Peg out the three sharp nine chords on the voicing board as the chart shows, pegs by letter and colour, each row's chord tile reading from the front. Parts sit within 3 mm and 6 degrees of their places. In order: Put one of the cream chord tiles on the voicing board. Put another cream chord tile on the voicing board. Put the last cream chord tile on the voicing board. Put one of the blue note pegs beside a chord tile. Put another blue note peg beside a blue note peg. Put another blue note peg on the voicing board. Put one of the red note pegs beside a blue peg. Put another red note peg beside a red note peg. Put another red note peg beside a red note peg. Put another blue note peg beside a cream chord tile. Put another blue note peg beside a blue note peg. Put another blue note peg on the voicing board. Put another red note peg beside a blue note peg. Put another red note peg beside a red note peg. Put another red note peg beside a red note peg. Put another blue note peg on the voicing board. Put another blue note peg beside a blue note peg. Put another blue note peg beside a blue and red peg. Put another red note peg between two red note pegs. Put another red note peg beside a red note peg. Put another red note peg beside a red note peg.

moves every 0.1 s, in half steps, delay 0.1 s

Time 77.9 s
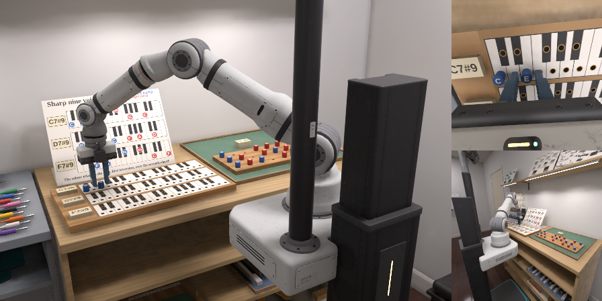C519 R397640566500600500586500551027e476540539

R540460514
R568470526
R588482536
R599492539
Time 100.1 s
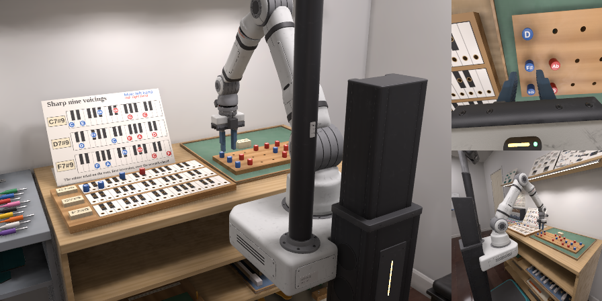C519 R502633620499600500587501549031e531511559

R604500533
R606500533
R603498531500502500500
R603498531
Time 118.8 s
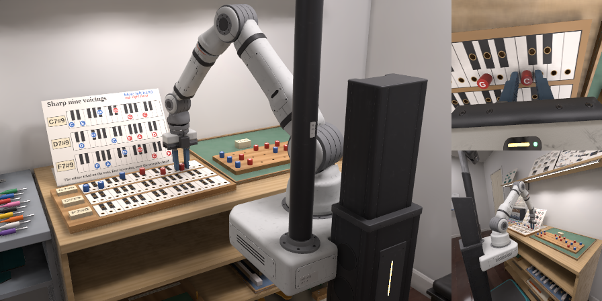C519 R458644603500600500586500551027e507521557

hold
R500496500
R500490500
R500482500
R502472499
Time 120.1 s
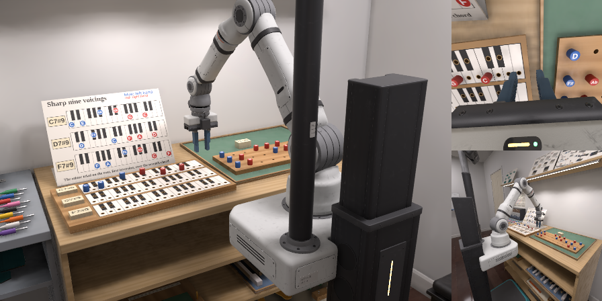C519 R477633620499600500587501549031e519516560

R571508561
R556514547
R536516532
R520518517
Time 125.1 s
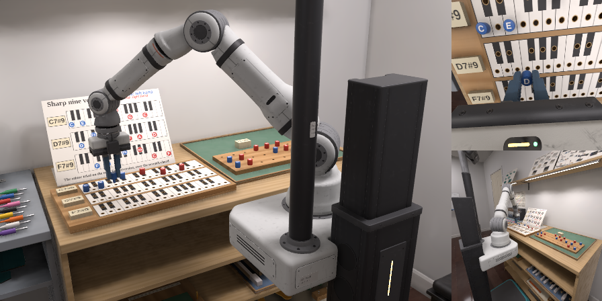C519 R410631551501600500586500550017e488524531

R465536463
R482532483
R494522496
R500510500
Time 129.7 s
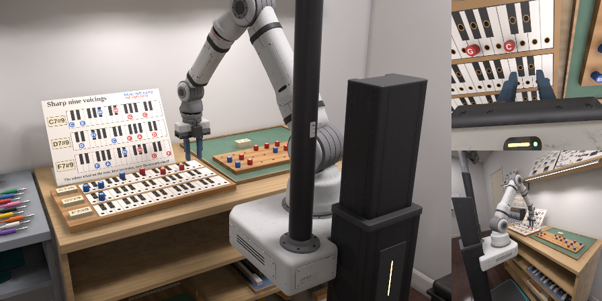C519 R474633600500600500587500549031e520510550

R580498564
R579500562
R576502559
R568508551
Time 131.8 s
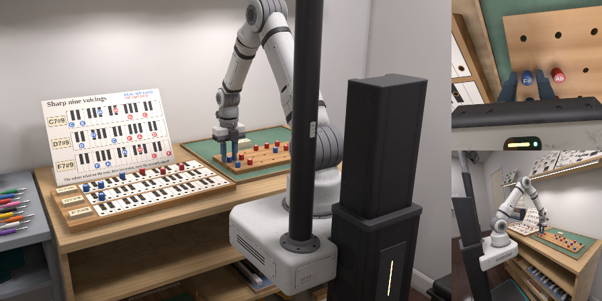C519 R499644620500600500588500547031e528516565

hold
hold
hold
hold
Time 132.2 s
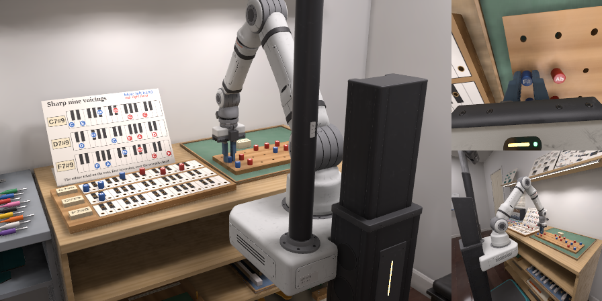C519 R499644620500600500588500547017e528516566

R500498500
R500492500
R499482498
R501470497
R497462499
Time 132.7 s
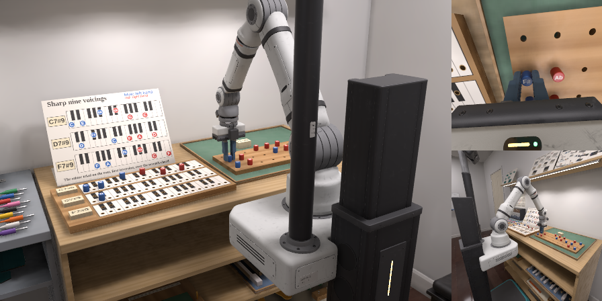C519 R499641620500600500588500547017e529514563

R484456490
R468456481
R448464463
R429476452
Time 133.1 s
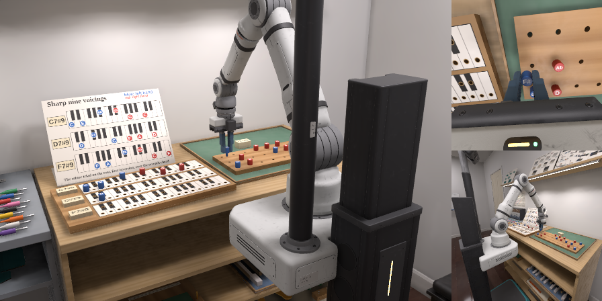C519 R495632617500600501588500547017e528510557

R419488445500498500500
R414494444
R416498443498498501500
R416500443
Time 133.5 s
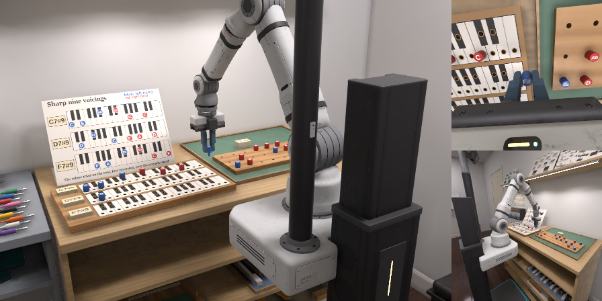C519 R477630605500600501588499548017e521510551

R417500445
R416500443
R414500444500498500500
R416500443
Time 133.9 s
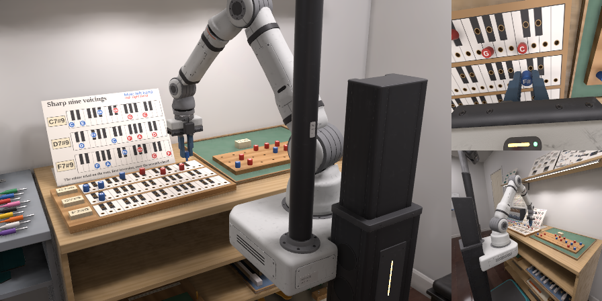C519 R459630592500600500587500548017e512512546

R416500443
R416500443499498503500
R416500443
R417500445500498500500
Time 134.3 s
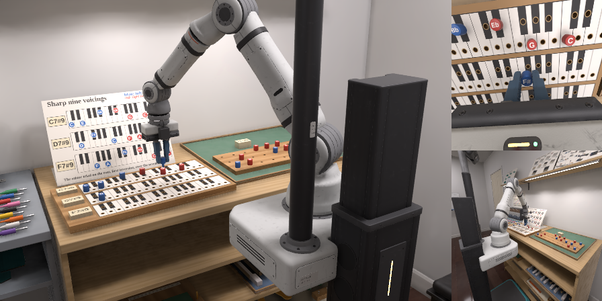C519 R443630581500600500587500550017e505515543

R417502445
R416504443
R419510447
R427518450501498502500
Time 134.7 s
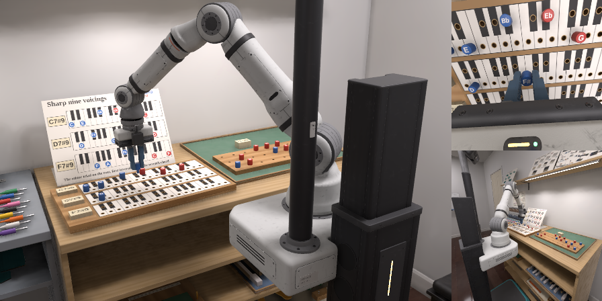C519 R422630567501600500586499550017e492522537

R446528463
R463534476
R482530489
R494522496
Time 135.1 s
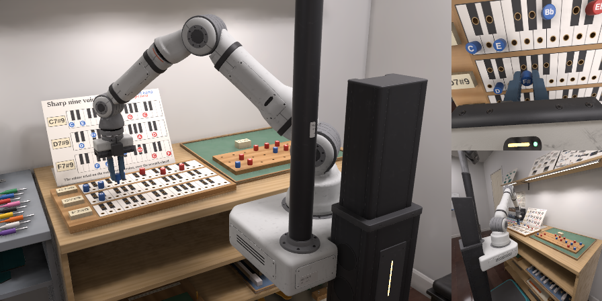C519 R411637560500600500586500551017e485528535

R502510499
hold
hold
hold
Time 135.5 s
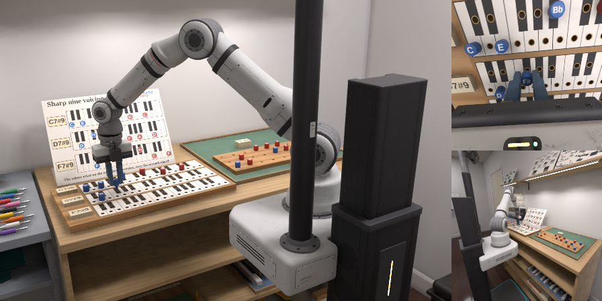C519 R411639560500600500586500551017e484529535

R501502502
R501506502
R501510502
R500510500
R500512500
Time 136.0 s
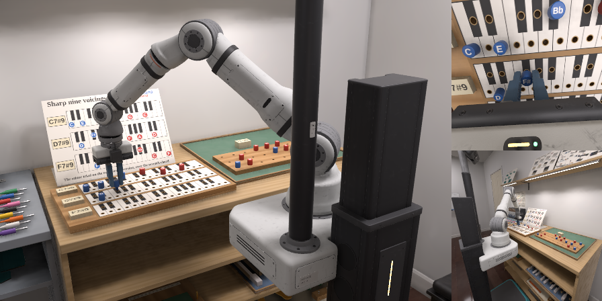C519 R411641560500600500586500551017e484530536

R500514500
R500516500
R500512500
hold
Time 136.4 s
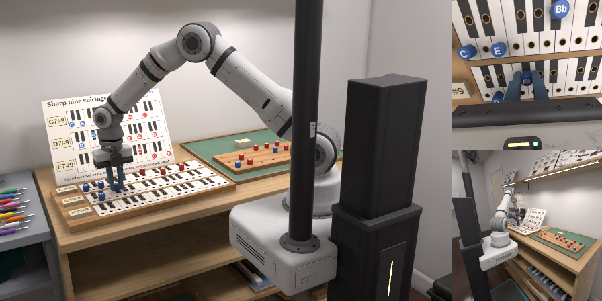C519 R411644560500600500586500551017e483531536

hold
hold
R500500500500500500510
hold
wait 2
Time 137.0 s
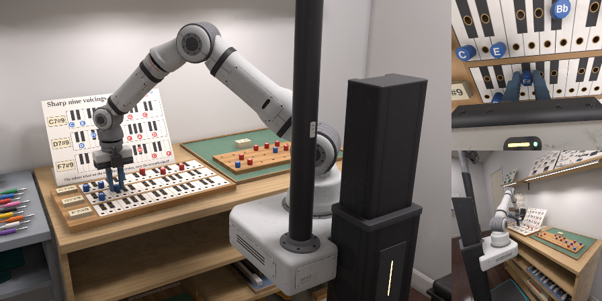C519 R411644560500600500586500551027e483531536

R502496499
R500490500
R500482500
R500472500
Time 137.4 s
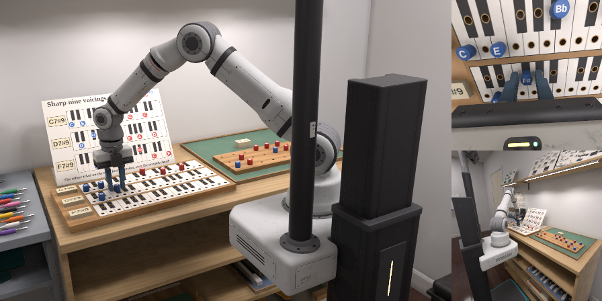C519 R411642560500600500586500551027e483530536

R510464505500500500504
R526460515
R550466530
R574476545
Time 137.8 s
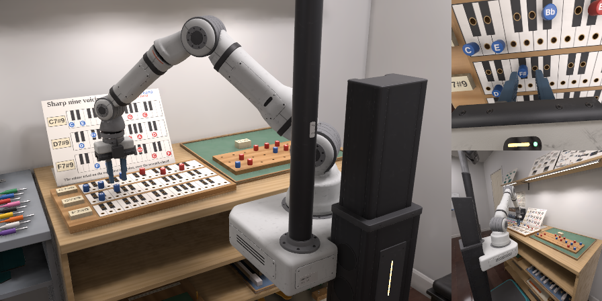C519 R415635563500600500586500551031e489524536

R590488555
R593496558
R593500558500502500500
R595500557
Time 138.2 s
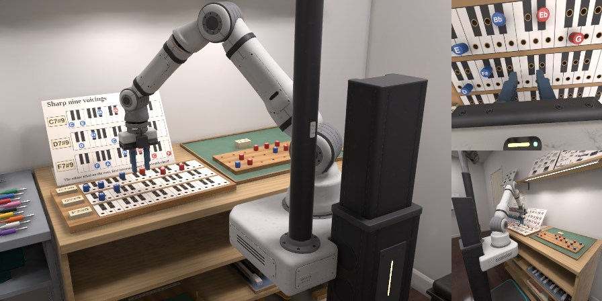C519 R431633573500600500586500551031e498518540

R595498557
R593498558499502498500
R593500558
R595500559
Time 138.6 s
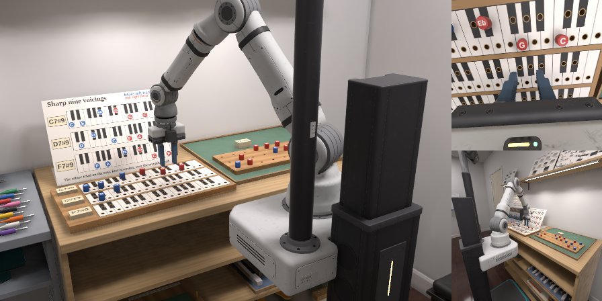C519 R454633588499600500587501550031e511512546

R595500557
R593498558
R593500558
R595500557500502500500
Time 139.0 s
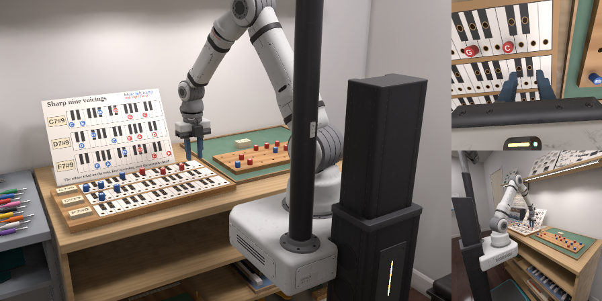C519 R475633601500600500587500550031e521510551

R593498558
R593498558
R593500558
R593500558501502497500
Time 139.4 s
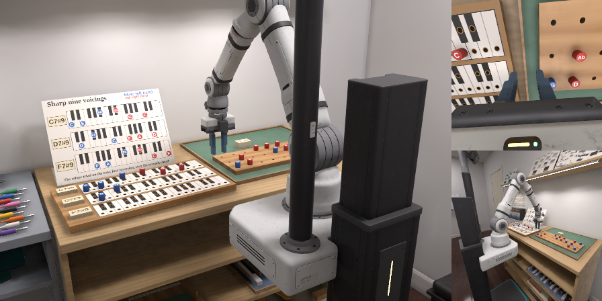C519 R495633614499600500587501549031e531510557

R593500558
R593500558
R593500558500502500500
R595500557
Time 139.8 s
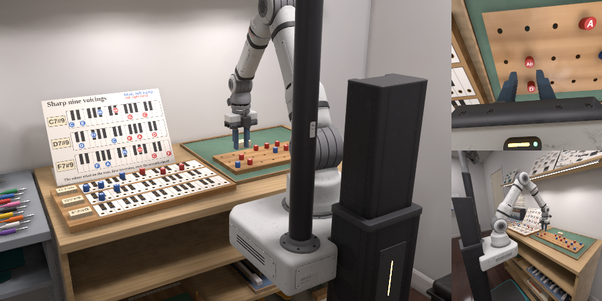C519 R516633627500600500588500548031e539511563

R593502558
R590502557
R580506550
R566512541
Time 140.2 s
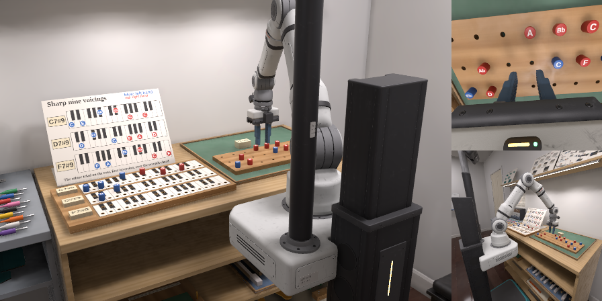C519 R533633638500600499588501547031e546514569

R545518527
R521520514
R508516504
hold
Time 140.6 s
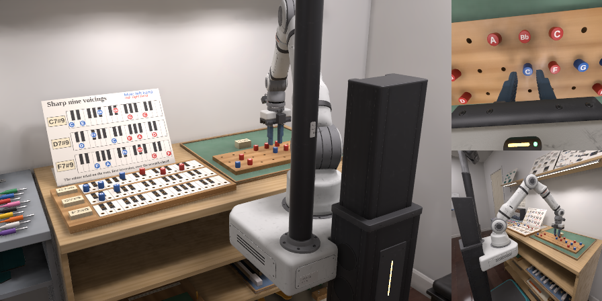C519 R544637644500600499588500547031e550518574

hold
hold
R498508501
R498518501
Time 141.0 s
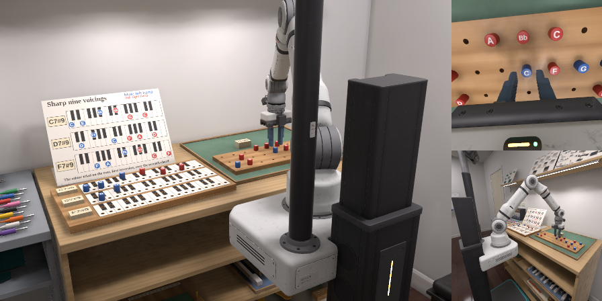C519 R544638644500600500588500547031e550518575

R498524501
R500524500
R500520500
R500514500
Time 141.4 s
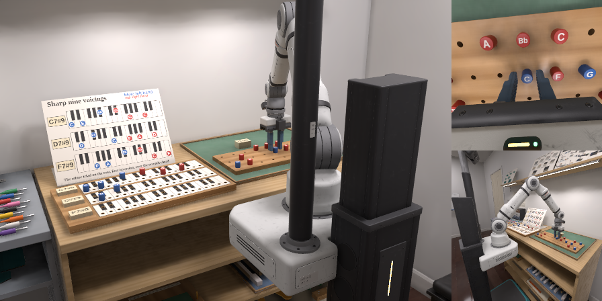C519 R544643645500600500588500547031e550521578

hold
hold
R501500497500500500469
hold
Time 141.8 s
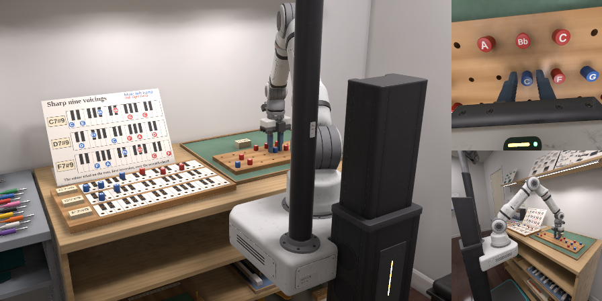C519 R544644645500600500588500547031e550521578

R500498500
hold
R500500500
hold
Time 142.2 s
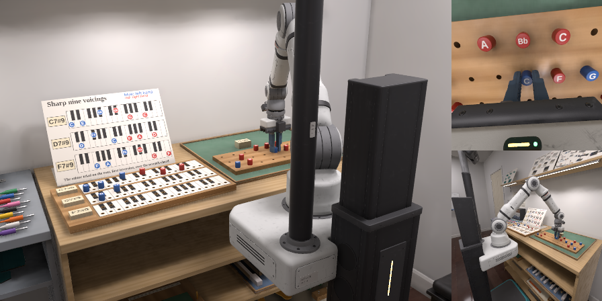C519 R544644645500600500588500547017e550521578

R500498500
R500492500
R500484500
R500472500
R497460499
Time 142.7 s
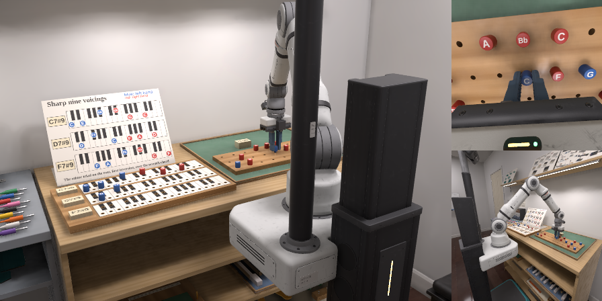C519 R544642644500600500588500547017e550520577

R484454489
R467454475
R444464457
R427476444
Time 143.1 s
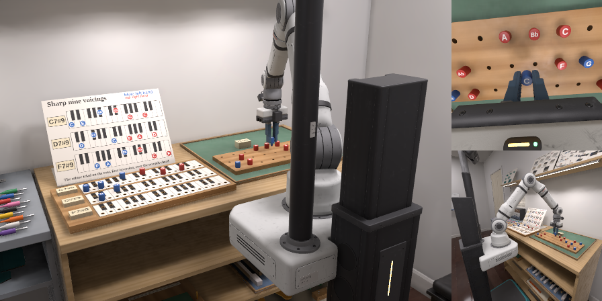C519 R537631639500600500588500547017e547514568

R416488437
R414496436
R414500438500498500500
R414500438
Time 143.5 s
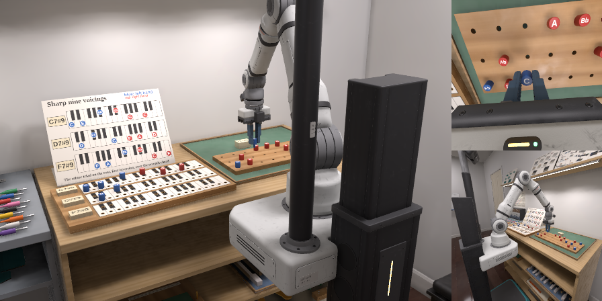C519 R518630625501600500588499548017e540509560

R414500436
R414498438
R416498437499498503500
R415500435
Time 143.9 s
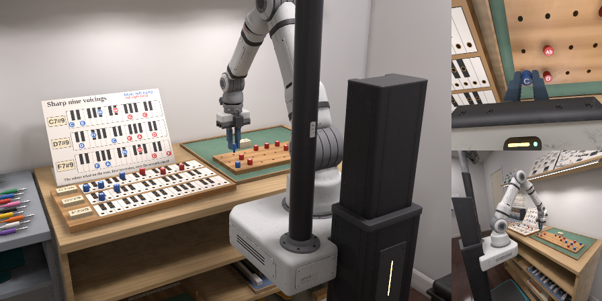C519 R502630613501600501588499548017e534508554

R414500438
R414500438500498500500
R414500438
R414500438
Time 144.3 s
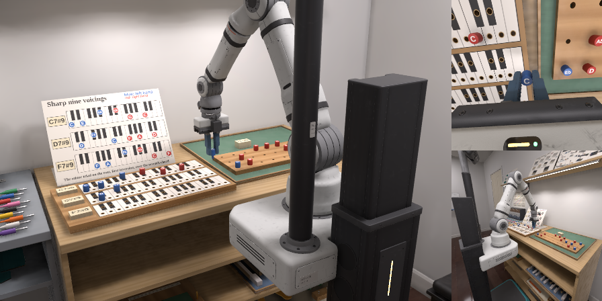C519 R483630599501600501587499549017e526507548

R414500438
R414498438
R414498438498498501500
R414500438
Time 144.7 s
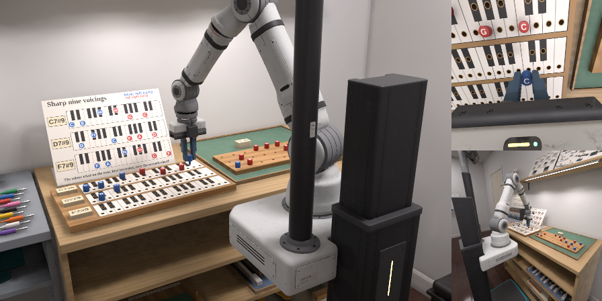C519 R462630583501600500587499550017e516508541

R414502438
R414502438501498502500
R417510439
R422518443
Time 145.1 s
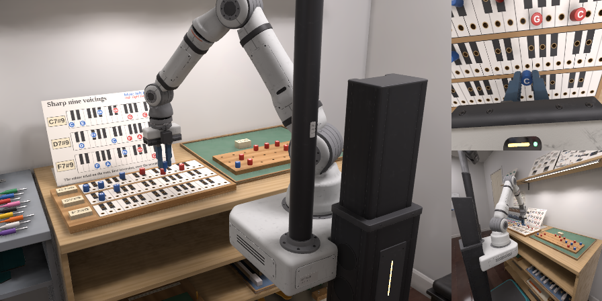C519 R443631569500600501586500551017e506512537

R441528456
R461534471
R479530486
R492524496
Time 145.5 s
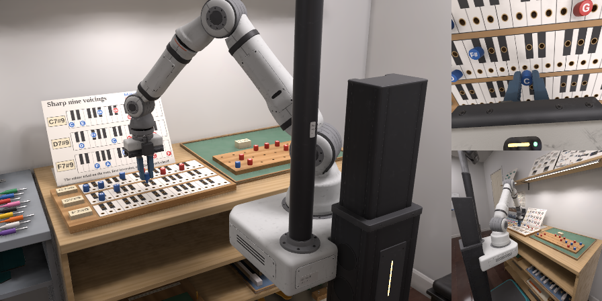C519 R434637562500600500586500551017e499516535

hold
hold
hold
R502500499
hold
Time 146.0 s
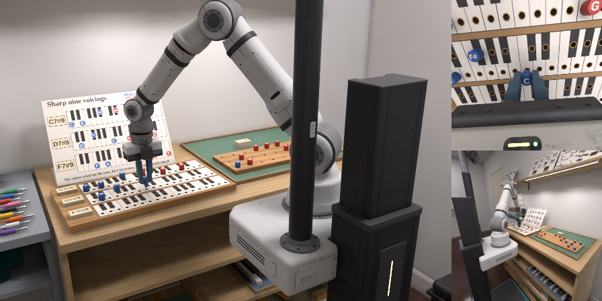C519 R434639562500600500586500551017e497517536

R502504499
R502508499
R502510499
R500508500
R500510500
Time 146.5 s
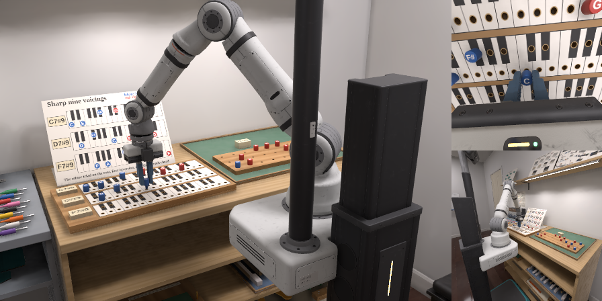C519 R434640562500600500586500551017e496518536

R500514500
R500516500
R500512500
R500506500
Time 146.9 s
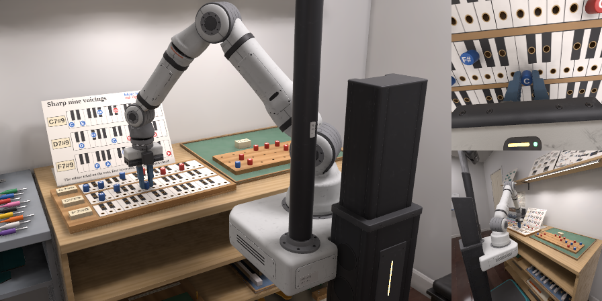C519 R434643562500600500586500551017e495519537

hold
hold
R500500500500500500510
hold
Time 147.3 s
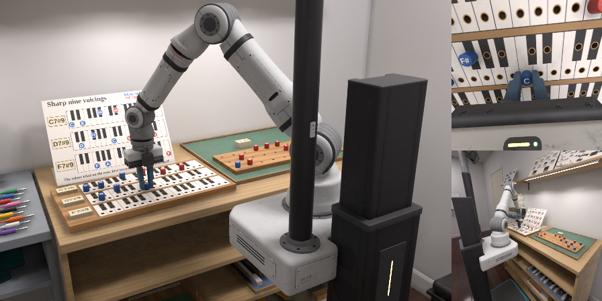C519 R434644562500600500586500551017e495520537

hold
hold
R500496500
R500490500
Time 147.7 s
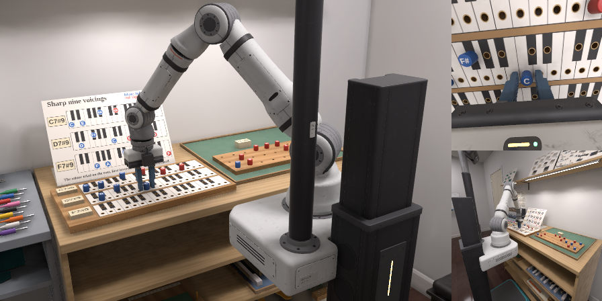C519 R434644562500600500586500551027e495520537

R500482500
R502472499
R508466506500500500504
R522460516
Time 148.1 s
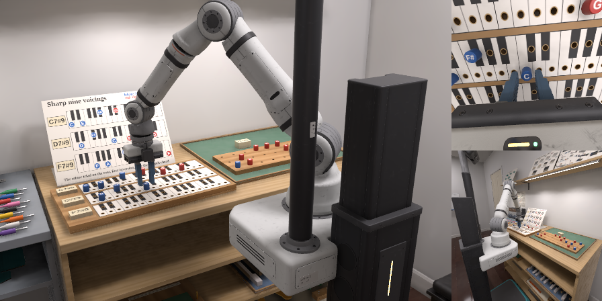C519 R435638563500600500586500551027e498517536

R544464532
R566476548
R582488557
R585496560
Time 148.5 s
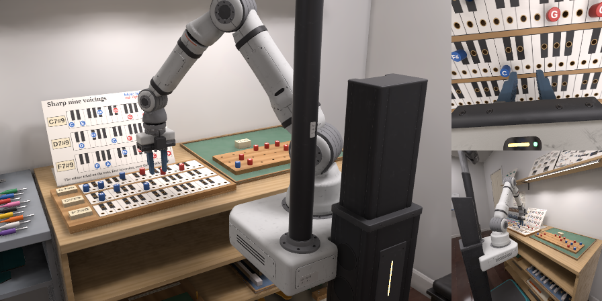C519 R448633572499600500586501551031e508511538

R585498560500502500500
R588500562
R588500562
R585500560
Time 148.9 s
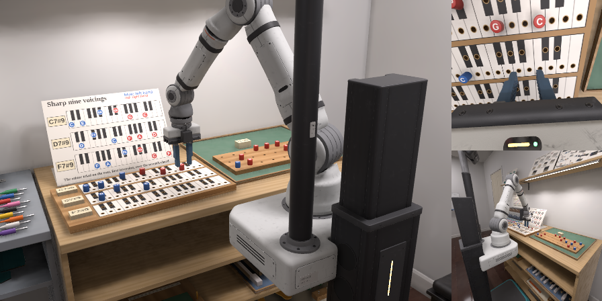C519 R464633584499600500587501550031e515509542

R585500560
R586500562501502497500
R586500562
R585500560
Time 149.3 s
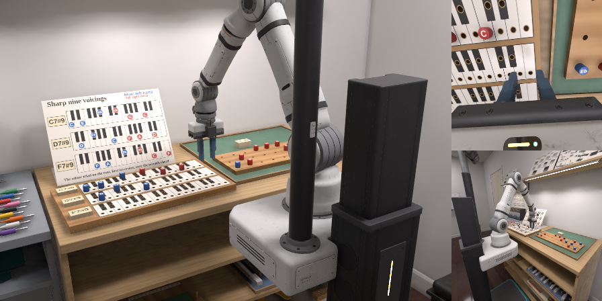C519 R485633600500600500587500549031e526507549

R585500560500502500500
R586498562
R586498562
R586500562
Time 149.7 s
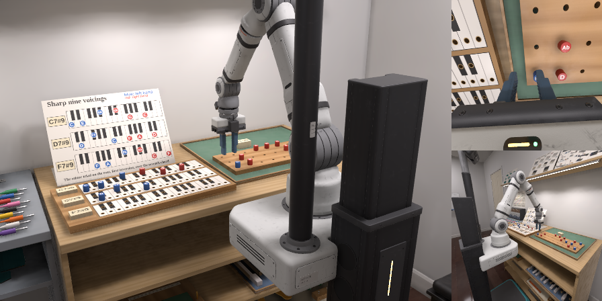C519 R502633612499600500587501549031e532508554

R585502560
R586500562
R586500562502502499500
R586500562
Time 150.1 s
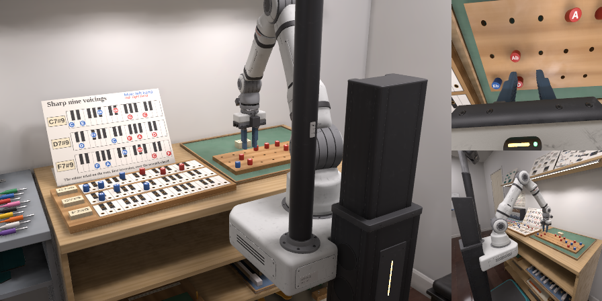C519 R523633627499600500588501548031e542510562

R585500560
R585500560499502498500
R583500561
R581504560
